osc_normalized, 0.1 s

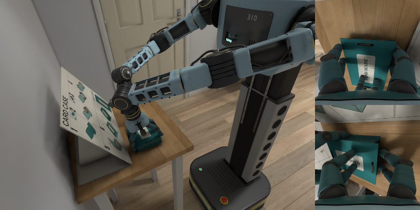R 526 -116 30, 1 49 -87, -1 -87 -49, 48, tips 19 -32 130, 19 32 131, -19 32 131, -19 -33 131. L 520 -18 30, -21 1 -98, 98 -1 -21, 104, tips 18 59 134, 19 -62 133, -19 -61 133, -19 61 133. Base. Camera 646 483 572, -29 -75 -60, -91 41 -8

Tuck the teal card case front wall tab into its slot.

[0.000, -0.005, 0.014, 0.000, 0.000, 0.000, 0.15, 0.000, 0.000, 0.000, 0.000, 0.000, 0.000, 0.000, 0.000, 0.000, 0.000, 0.000, 0.000, -0.001, 0.007, 0.058, 0.000, 0.000, 0.000, -0.59, 0.000, 0.000, 0.000, 0.000, 0.000, 0.000, 0.000, 0.000, 0.000, 0.000, 0.000, 0.000, 0.000, 0.000, 0.000]
